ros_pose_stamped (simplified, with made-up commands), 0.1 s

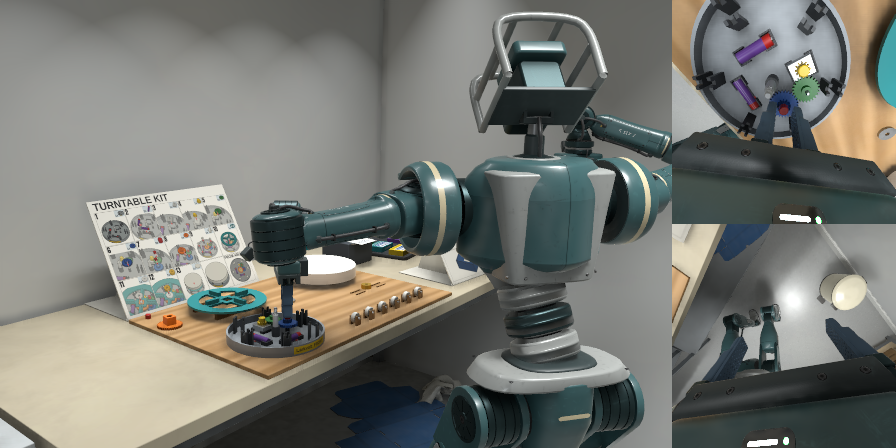R 307 -293 264, -1 0 -100, 0 -100 0, 110. L 228 452 66, 0 0 -100, 100 -7 0, 22. Base. Camera -1096 687 531, 95 -25 -20, -25 -97 1
right_pose: {position: {x: 0.3066, y: -0.2928, z: 0.2637}, orientation: {x: -1.000, y: 0.000, z: 0.004, w: 0.002}}
right_gripper: {position: 0.1100}
left_pose: {position: {x: 0.2283, y: 0.4515, z: 0.0660}, orientation: {x: 0.733, y: 0.680, z: 0.000, w: 0.002}}
left_gripper: {position: 0.0215}
base: {forward: 0.0000, left: 0.0000, turn_left: 0.000}

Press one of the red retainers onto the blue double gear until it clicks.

right_pose: {position: {x: 0.3065, y: -0.2928, z: 0.2634}, orientation: {x: -1.000, y: 0.001, z: 0.004, w: 0.002}}
left_pose: {position: {x: 0.2283, y: 0.4515, z: 0.0680}, orientation: {x: 0.733, y: 0.680, z: 0.000, w: 0.002}}
left_gripper: {position: 0.0278}
base: {forward: -0.0002, left: 0.0001, turn_left: 0.000}
